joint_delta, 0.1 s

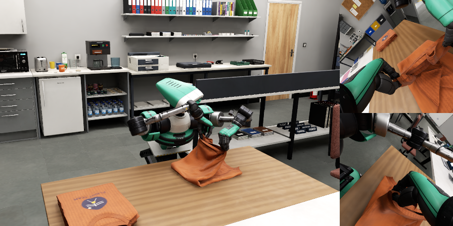R joints 134 35 -76 114 119 -73 -6, 415 30 179, 0 -8 -100, 1 100 -8, 0, tips 15 35 124, 22 50 126, 3 51 126, -12 47 122, -28 49 109. L joints 124 29 -72 71 119 -84 -43, 619 35 181, 0 -6 -100, 2 100 -6, 0, tips 15 -36 124, 21 -49 125, 5 -48 126, -13 -47 122, -27 -49 109. Torso joints 51. Base. Camera 1982 -947 819, -87 42 -26, 43 90 1

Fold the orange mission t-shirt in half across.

R501429444490448533535499t505537482i497478489m502489494r500500500l500500500 L440587502565526540451500t504465482i498520490m500511494r500499500l500500500 B500500500
